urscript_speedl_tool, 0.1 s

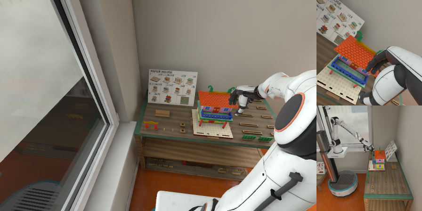R 446 556 553, 0 100 2, 13 -2 99, 67, tips 22 24 177, 33 110 178, 9 114 178, -14 57 94, -30 55 85. Base. Camera 1615, 0 70 72, 100 0 0

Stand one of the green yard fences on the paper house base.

speedl(in_tool([-0.008, -0.010, 0.002, 0.00, 0.00, 0.00]), a=5)
rq_move(163)
set_thumb([0.000, 0.026, 0.000])
set_index([0.000, -0.041, 0.000])
set_middle([0.000, -0.040, 0.000])
set_ring([0.000, 0.000, 0.000])
set_little([0.000, 0.000, 0.000])
set_base([0.000, 0.000, 0.00])
